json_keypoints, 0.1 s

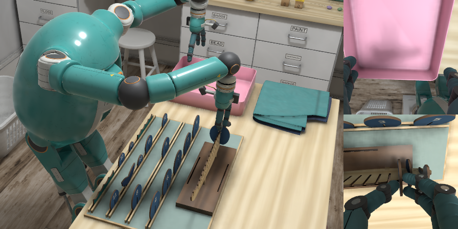R 583 -102 143, -2 7 -100, -1 100 7, 4, tips 0 -11 145, 12 11 147, -12 11 147. L 373 287 189, 0 0 -100, 0 -100 0, 126, tips 0 75 145, 12 -74 147, -12 -74 147. Base. Camera 830 -1384 1062, -25 78 -57, 94 33 4
{"right": {"points": [585.7, -109.8, 262.8, 583.4, -113.9, 142.3, 583.0, -89.6, 143.9], "thumb": [0.0, -10.8, 145.3], "index": [11.5, 10.8, 146.6], "middle": [-11.5, 10.5, 146.8]}, "left": {"points": [372.2, 287.0, 308.7, 372.7, 214.2, 188.6, 372.8, 360.3, 188.9], "thumb": [0.0, 75.1, 145.4], "index": [11.5, -74.0, 146.6], "middle": [-11.5, -74.0, 146.6]}, "base": [0.0, 0.0, 0.000]}

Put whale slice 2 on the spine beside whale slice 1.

{"right": {"points": [585.1, -110.0, 274.3, 583.0, -118.0, 153.5, 582.5, -85.8, 155.7], "thumb": [0.0, -14.4, 145.3], "index": [11.5, 14.1, 146.7], "middle": [-11.5, 13.8, 146.9]}, "left": {"points": [372.1, 287.4, 309.0, 372.6, 214.4, 188.9, 372.8, 360.5, 189.1]}, "base": [-0.1, 0.0, 0.000]}
